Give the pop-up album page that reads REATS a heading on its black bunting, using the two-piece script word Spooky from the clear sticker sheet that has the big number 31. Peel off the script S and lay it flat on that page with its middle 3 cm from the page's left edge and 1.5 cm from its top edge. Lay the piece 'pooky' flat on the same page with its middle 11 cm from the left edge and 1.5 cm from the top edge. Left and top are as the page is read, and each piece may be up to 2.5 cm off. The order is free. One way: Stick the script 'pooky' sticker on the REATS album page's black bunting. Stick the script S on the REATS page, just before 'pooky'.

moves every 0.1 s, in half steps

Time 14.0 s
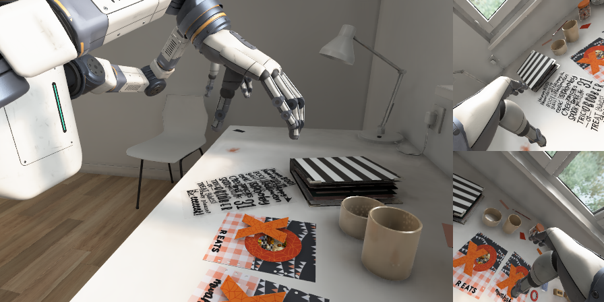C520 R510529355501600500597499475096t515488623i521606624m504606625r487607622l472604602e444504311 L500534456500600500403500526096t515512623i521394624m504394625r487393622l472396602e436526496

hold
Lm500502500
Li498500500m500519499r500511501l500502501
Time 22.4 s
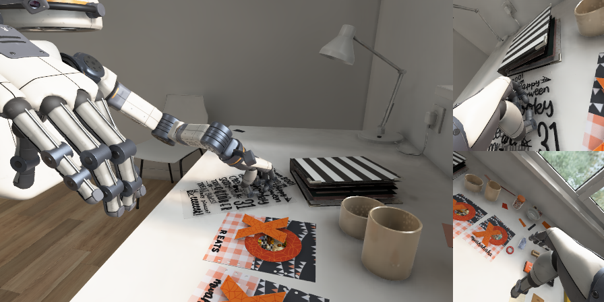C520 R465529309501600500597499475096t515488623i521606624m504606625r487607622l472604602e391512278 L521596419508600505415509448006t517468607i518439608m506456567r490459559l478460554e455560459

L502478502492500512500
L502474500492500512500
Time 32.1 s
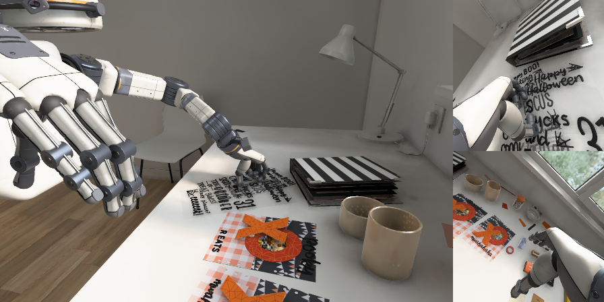C520 R465529309501600500597499475096t515488623i521606624m504606625r487607622l472604602e391512278 L517598435500600499415500448018t517476606i517430607m506456574r490460566l479461560e458534479

L500508500
L500500500
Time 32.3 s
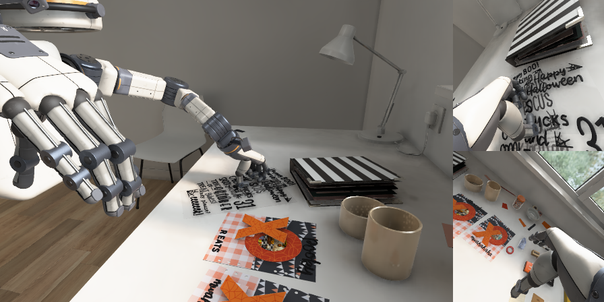C520 R465529309501600500597499475096t515488623i521606624m504606625r487607622l472604602e391512278 L517598435500600499415500448018t516476606i517430607m506456574r490460566l479461560e458534479

Lt501500501
hold
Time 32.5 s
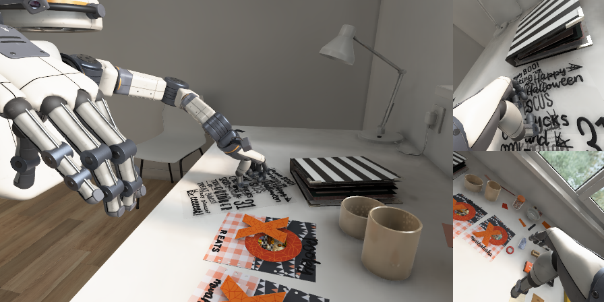C520 R465529309501600500597499475096t515488623i521606624m504606625r487607622l472604602e391512278 L517598435500600499415500448018t516476606i517430607m506456574r490460566l479461560e458534479

hold
hold
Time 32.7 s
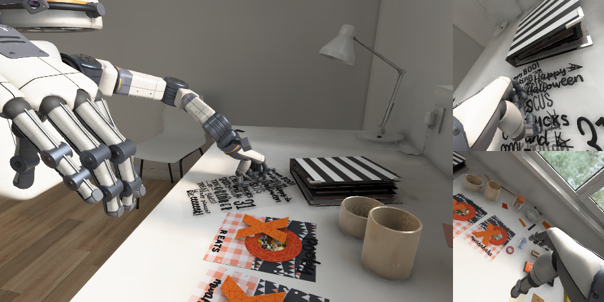C520 R465529309501600500597499475096t515488623i521606624m504606625r487607622l472604602e391512278 L517598435500600499415500448018t517476606i517430607m506456574r490460566l479461560e458534479

hold
L500502500
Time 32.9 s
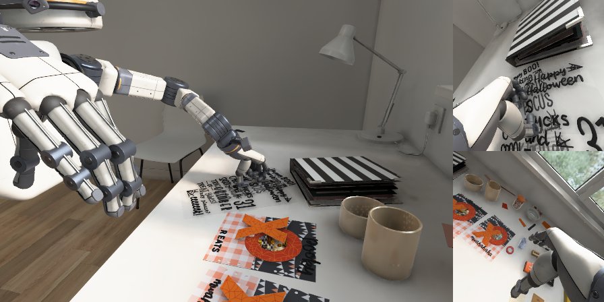C520 R465529309501600500597499475096t515488623i521606624m504606625r487607622l472604602e391512278 L517598435500600499415500448018t517476606i517430607m506456574r490460566l479461560e458534479

L500504500
hold
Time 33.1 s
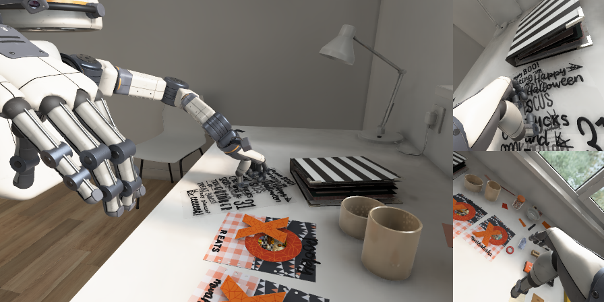C520 R465529309501600500597499475096t515488623i521606624m504606625r487607622l472604602e391512278 L517598435500600499415500448018t517476606i517430607m506456574r490460566l479461560e458534479

hold
Lt501495500i501505500
hold
